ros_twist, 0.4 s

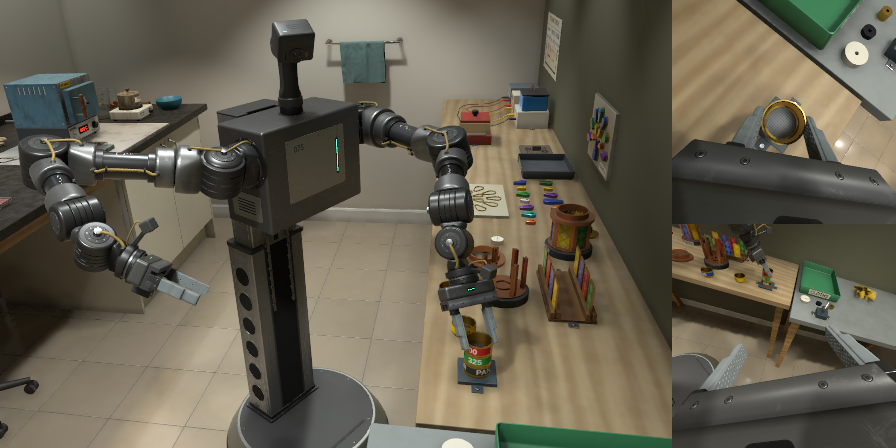R 312 -523 1105, 73 51 -46, 68 -62 39, 110. L 692 -120 936, 49 -30 -82, -52 -85 -1, 54. Base. Camera 1164 -1028 1673, -63 66 -42, 74 67 -5

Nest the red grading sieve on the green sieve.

right_twist: {linear: {x: 0.000, y: 0.000, z: 0.000}, angular: {x: 0.00, y: 0.00, z: 0.00}}
right_gripper: {position: 0.110}
left_twist: {linear: {x: 0.000, y: 0.000, z: -0.003}, angular: {x: 0.00, y: 0.00, z: 0.00}}
left_gripper: {position: 0.085}
cmd_vel: {linear: {x: 0.000, y: 0.000}, angular: {z: 0.000}}
